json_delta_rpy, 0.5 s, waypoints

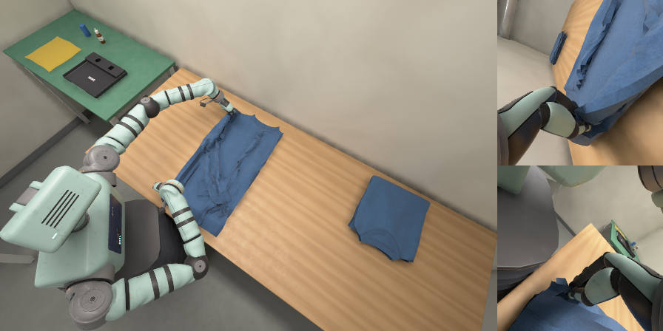R 238 155 68, -3 4 -100, -68 73 5, 0, tips 12 30 105, 18 40 105, 4 42 107. L 628 531 72, 23 17 -96, -68 74 -3, 0, tips 13 -32 104, 18 -42 105, 3 -38 105. Base. Camera 532 -246 1048, 11 42 -90, 97 -23 1

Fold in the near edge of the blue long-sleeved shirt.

{"right": {"position": {"x": 24.0, "y": -27.4, "z": 12.7}, "rotation": {"roll": 5.0, "pitch": 4.5, "yaw": 0.4}, "thumb": {"thumb_x": 6.0, "thumb_y": 38.7, "thumb_z": -22.9}, "index": {"index_x": -4.3, "index_y": -26.0, "index_z": -16.7}, "middle": {"middle_x": 0.9, "middle_y": -17.0, "middle_z": -10.5}}, "left": {"position": {"x": 26.2, "y": -28.1, "z": 15.6}, "rotation": {"roll": 5.6, "pitch": -1.0, "yaw": 1.0}, "thumb": {"thumb_x": 5.6, "thumb_y": -36.8, "thumb_z": -23.0}, "index": {"index_x": -4.2, "index_y": 26.7, "index_z": -16.7}, "middle": {"middle_x": 1.5, "middle_y": 12.9, "middle_z": -9.0}}, "base": {"forward": 0.0, "left": -0.1, "turn_left": 0.0}}
